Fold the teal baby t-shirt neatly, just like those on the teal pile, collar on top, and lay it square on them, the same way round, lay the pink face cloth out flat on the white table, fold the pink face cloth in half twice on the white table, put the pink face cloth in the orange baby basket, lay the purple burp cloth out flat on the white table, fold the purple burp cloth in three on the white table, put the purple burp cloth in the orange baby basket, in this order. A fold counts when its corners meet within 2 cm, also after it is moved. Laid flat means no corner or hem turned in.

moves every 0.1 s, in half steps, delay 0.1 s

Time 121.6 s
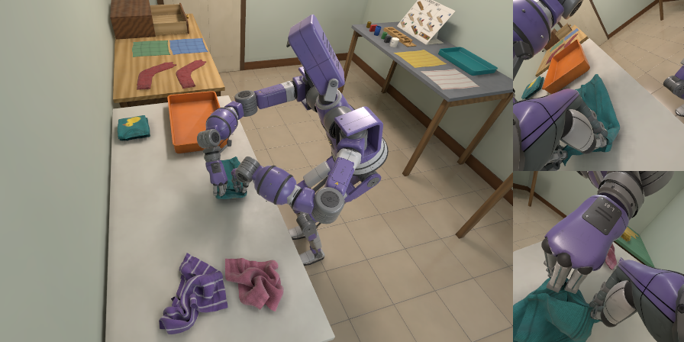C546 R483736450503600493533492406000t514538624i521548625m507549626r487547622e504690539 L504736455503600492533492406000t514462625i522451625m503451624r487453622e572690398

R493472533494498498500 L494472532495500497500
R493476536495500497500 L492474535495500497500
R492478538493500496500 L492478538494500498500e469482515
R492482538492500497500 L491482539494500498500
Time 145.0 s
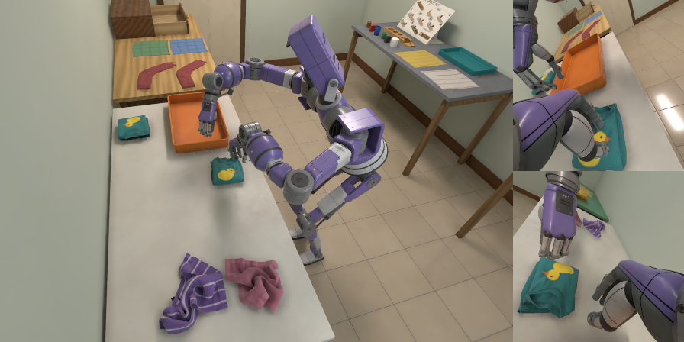C546 R465717521500600500477500403021t515529625i521565625m504565625r487565622e513681603 L501730493508599489555487418021t515471624i521435625m504435625r487435622e550687414

L485534533487522494500
L487532532489520495500
L487528527491518496500
L490520520492514497500
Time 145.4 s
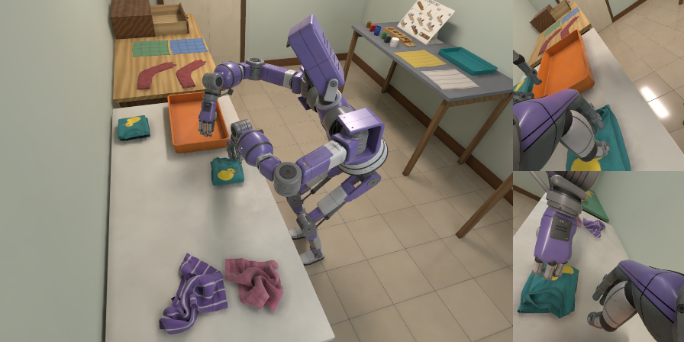C546 R465717521500600500477500403021t515529625i521565625m504565625r487565622e512681603 L498737499510597480541477412021t515471624i521435625m504435625r487435622e542688424

L494516513497510498500
L497508508498506499500e493496510
hold
hold
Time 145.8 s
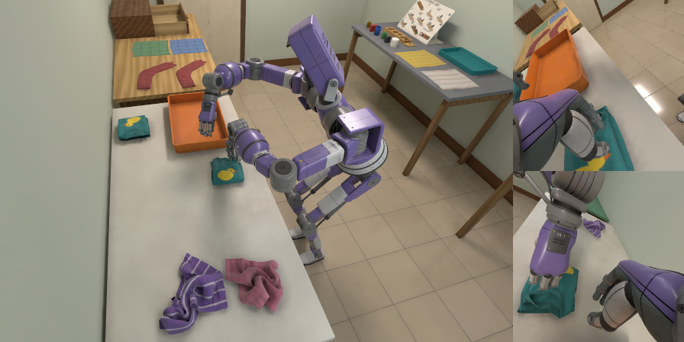C546 R465717521500600500477500403021t515529625i521565625m504565625r487565622e513681603 L496739501510597476535474410021t515471624i521435625m504435625r487435622e539689429

hold
L500504500
L498508499498502499500
L499512502
L498514503497504501500
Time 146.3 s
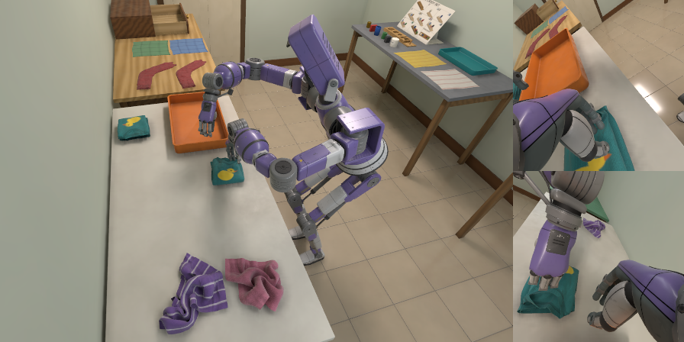C546 R465717521500600500477500403021t515529625i521565625m504565625r487565622e513681603 L496740501510596475534474410021t515471624i521435625m504435625r487435622e539689429

L498516506497506501500
L497518508496506499500
L496518509496506499500
L495516508
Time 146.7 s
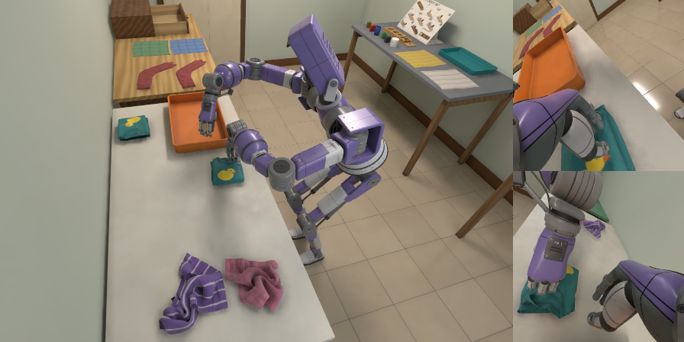C546 R465717521500600500477500403021t515529625i521565625m504565625r487565622e513681603 L496743502509596473531471409021t515471624i521435625m504435625r487435622e538690431

L496514509498504499500
L496512509498504499500
L498510511
L497508512
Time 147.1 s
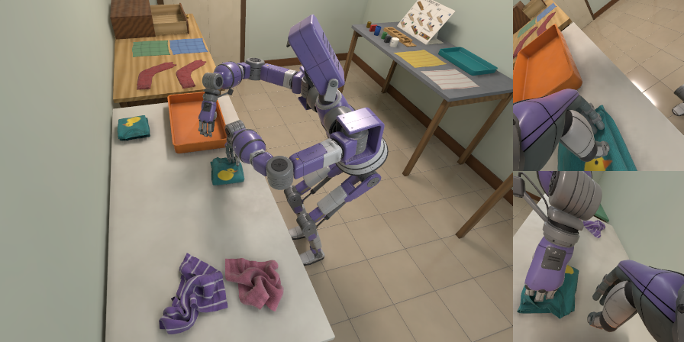C546 R465717521500600500477500403021t515529625i521565625m504565625r487565622e513681603 L495746504509595471528470409021t515471624i521435625m504435625r487435622e536691434

L497506512
L497504515
L498502518
L498502518
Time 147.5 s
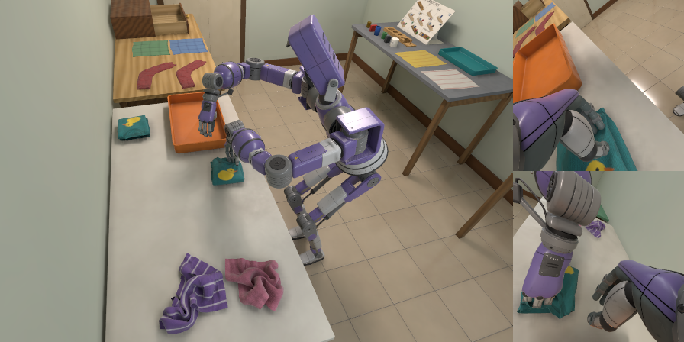C546 R465717521500600500477500403021t515529625i521565625m504565625r487565622e513681603 L494748507509595471528469409021t515471624i521435625m504435625r487435622e535692437

L498504518
L498504518
L498502518
L498502518
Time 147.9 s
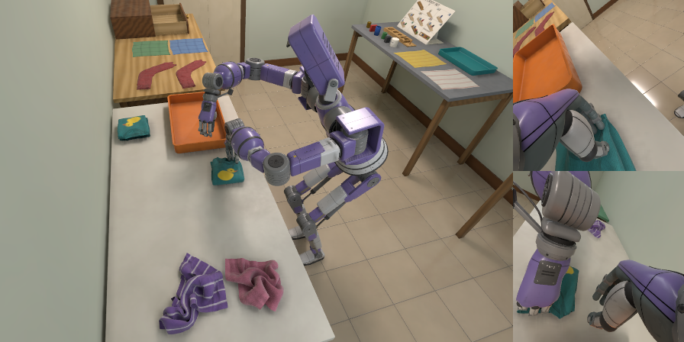C546 R465717521500600500477500403021t515529625i521565625m504565625r487565622e513681603 L494748511509595471528470409021t515471624i521435625m504435625r487435622e534693440

L498502518
L498502518
L498502518
L499502516
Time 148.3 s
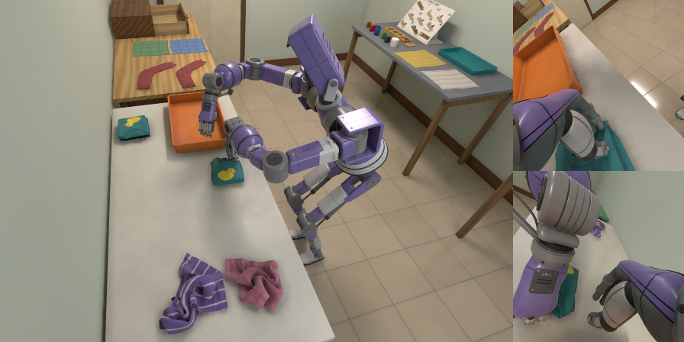C546 R465717521500600500477500403021t515529625i521565625m504565625r487565622e513681603 L494748514509595471528469409021t515471624i521435625m504435625r487435622e533693443

L499502516
L498502513
L498500511
L498500506
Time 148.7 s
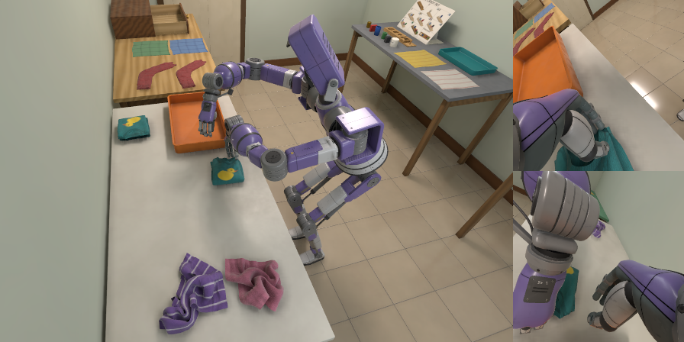C546 R465717521500600500477500403021t515529625i521565625m504565625r487565622e513681603 L493749517509595471528469409021t515471624i521435625m504435625r487435622e532693446

L501500503
hold
L500500500
Le497492501
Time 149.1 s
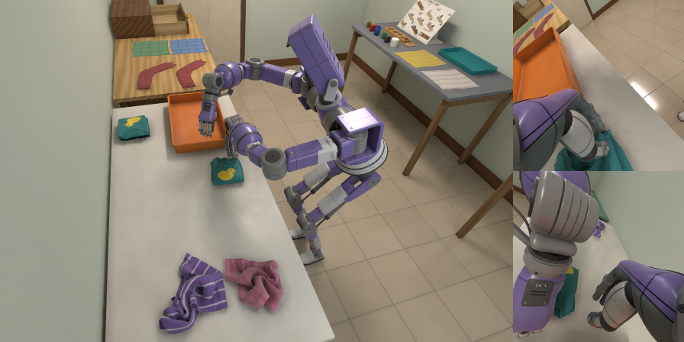C546 R465717521500600500477500403021t515529625i521565625m504565625r487565622e513681603 L493749518509595471528470409021t515471624i521435625m504435625r487435622e532693447

hold
hold
Rt500497500i500502500m500502500r500503500 L500488500
Rt500492500i500507500m500507500r500507500 L500474500503500502500
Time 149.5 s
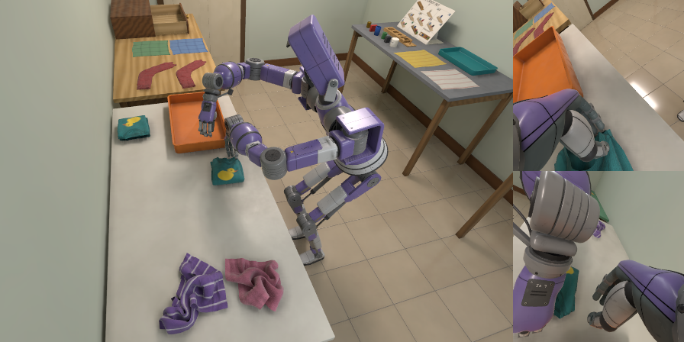C546 R465717521500600500477500403021t515529625i521565625m504565625r487565622e512681603 L493749518509595471528469409021t515471624i521435625m504435625r487435622e532692447

Rt500493500 L503458499505498503500
R503500499499498502500 L505448496508494503500
L508446488509490504500
R501500498500496500500 L510450478509488504500
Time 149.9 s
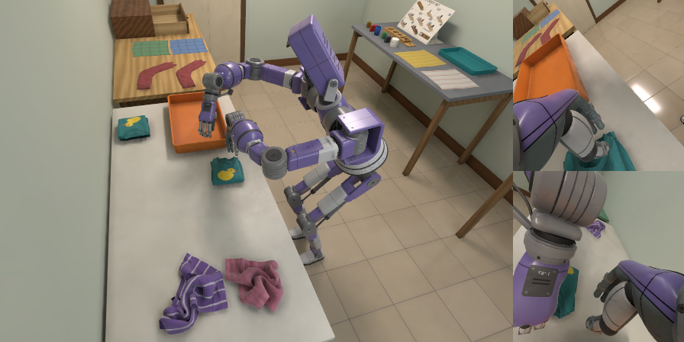C546 R465717521500600500478500403034t515522625i521572625m504571625r487572622e513681603 L494741518508596474530473408021t515471624i521435625m504435625r487435622e532689444

R501502496 L513454461509484504500
R502504494501496498500 L517456444509480501500
R503506492503496499500 L521460430508476503500e538480422
R502506489503496499500 L524462423508474503500
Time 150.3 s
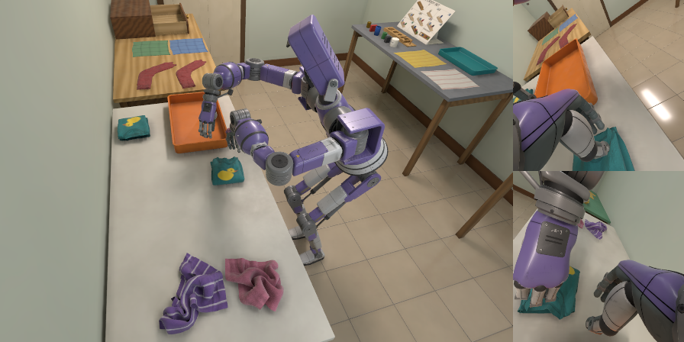C546 R465718521500600500480500402035t515522625i521572625m504572625r487572622e512681602 L496731511508598482541480411021t515471624i521435625m504435625r487435622e536687433

R503506488503496499500 L526466419508474503500
R503506488503494499500 L526468416508474503500
R504506486503494499500 L524468415505476503500
R505506484503494499500 L525472418505478503500
